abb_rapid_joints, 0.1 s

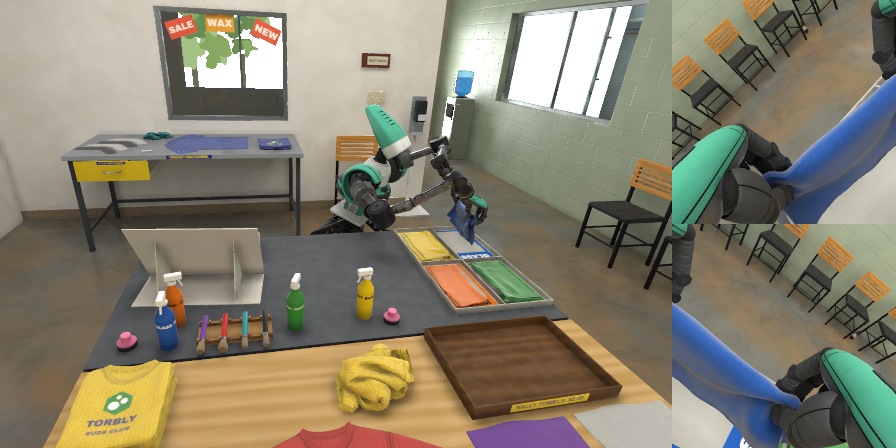R joints 93 53 -48 89 88 -82 -5, 616 -239 165, 0 6 -100, 79 61 4, 0, tips 18 47 121, 24 59 126, 4 59 125, -13 54 122, -27 55 109. L joints 134 8 -95 93 79 -94 104, 526 -79 165, 5 -6 -100, -94 -34 -3, 0, tips 12 -44 122, 22 -59 126, 3 -59 127, -13 -51 122, -27 -53 109. Torso joints 133. Base. Camera 748 -1860 806, -39 82 -41, 90 44 4
T_ROB_R: MoveAbsJ [93.3,53.3,-48.4,88.5,87.5,-82.1,-5.2], vmax, fine, tool0;
T_ROB_R: g_MoveTo 0.0;
T_ROB_R: Set_thumb [18.2,46.5,121.2];
T_ROB_R: Set_index [24.5,59.4,125.6];
T_ROB_R: Set_middle [3.8,59.2,125.1];
T_ROB_R: Set_ring [-12.9,53.5,121.7];
T_ROB_R: Set_little [-27.1,54.7,109.4];
T_ROB_L: MoveAbsJ [134.1,8.2,-94.6,92.9,79.3,-93.8,103.7], vmax, fine, tool0;
T_ROB_L: g_MoveTo 0.0;
T_ROB_L: Set_thumb [12.4,-44.1,122.1];
T_ROB_L: Set_index [22.2,-59.0,126.0];
T_ROB_L: Set_middle [2.7,-59.2,126.8];
T_ROB_L: Set_ring [-12.6,-51.1,121.5];
T_ROB_L: Set_little [-27.3,-53.0,109.3];
Set_torso [132.6];
Set_base [0.0,0.0,0.0];

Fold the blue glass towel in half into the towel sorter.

T_ROB_R: MoveAbsJ [91.8,55.3,-47.2,89.4,90.2,-82.5,-9.2], vmax, fine, tool0;
T_ROB_R: Set_thumb [20.5,77.6,101.2];
T_ROB_R: Set_index [19.2,35.2,114.3];
T_ROB_R: Set_middle [4.7,47.5,119.3];
T_ROB_R: Set_ring [-12.9,53.4,121.7];
T_ROB_R: Set_little [-27.5,55.1,109.4];
T_ROB_L: MoveAbsJ [134.4,4.8,-94.0,92.6,80.4,-96.8,109.1], vmax, fine, tool0;
T_ROB_L: Set_thumb [20.5,-79.0,100.7];
T_ROB_L: Set_index [19.3,-33.9,114.5];
T_ROB_L: Set_middle [4.4,-44.1,119.3];
T_ROB_L: Set_ring [-12.6,-51.4,121.5];
T_ROB_L: Set_little [-27.2,-52.5,109.3];
Set_base [0.0,0.1,0.0];
